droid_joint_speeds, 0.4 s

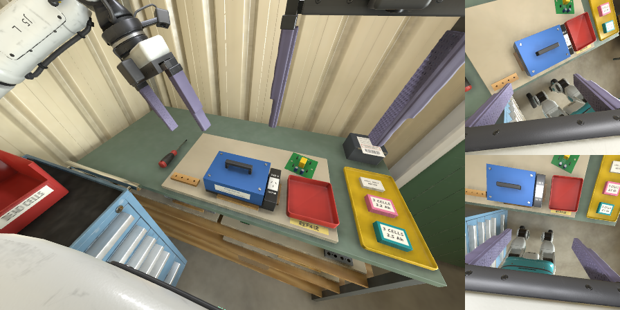R joints 139 16 -100 86 -43 98 -111, 371 -36 376, 0 0 -100, 0 -100 0, 128. L joints 101 63 -71 102 -63 98 33, 423 241 288, 5 -40 -92, -26 -89 37, 128. Torso joints 377. Base. Head 19 44. Camera 148 26 500, 68 23 -69, 32 -95 0

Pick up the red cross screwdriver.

[0.00, 0.00, 0.00, 0.00, 0.00, 0.00, 0.00, 0.00, 0.52, -0.28, -0.57, -0.06, -0.07, 0.19, 0.42, 0.00, 0.000, 0.000, 0.000, 0.000, 0.00, 0.00]
